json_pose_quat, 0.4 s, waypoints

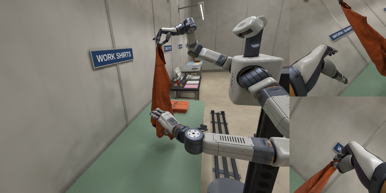R 580 101 823, 61 22 -77, 72 25 64, 0, tips 15 31 123, 21 45 124, 3 43 124, -12 47 121, -28 88 110. L 488 421 433, 67 -47 -58, -47 33 -82, 96, tips 15 12 123, 21 -106 124, 4 -106 125, -13 -107 122, -28 -104 102. Base. Camera 286 987 795, 42 -85 -33, -91 -40 -11
{"right": {"position": [0.580, 0.101, 0.823], "rotation": [0.197, 0.542, 0.767, 0.281], "gripper": 0.000, "thumb": [0.015, 0.031, 0.123], "index": [0.021, 0.045, 0.124], "middle": [0.003, 0.043, 0.124], "ring": [-0.012, 0.047, 0.121], "little": [-0.028, 0.088, 0.110]}, "left": {"position": [0.488, 0.421, 0.433], "rotation": [0.212, -0.410, 0.787, -0.409], "gripper": 0.096, "thumb": [0.015, 0.012, 0.123], "index": [0.021, -0.106, 0.124], "middle": [0.004, -0.106, 0.125], "ring": [-0.013, -0.107, 0.122], "little": [-0.028, -0.104, 0.102]}, "base": [0.000, 0.000, 0.000]}

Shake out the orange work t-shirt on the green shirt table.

{"right": {"position": [0.584, 0.093, 0.823], "rotation": [0.215, 0.596, 0.726, 0.267], "thumb": [0.019, 0.058, 0.112], "index": [0.019, 0.030, 0.116], "middle": [0.005, 0.038, 0.121], "little": [-0.027, 0.089, 0.110]}, "left": {"position": [0.487, 0.421, 0.433]}}
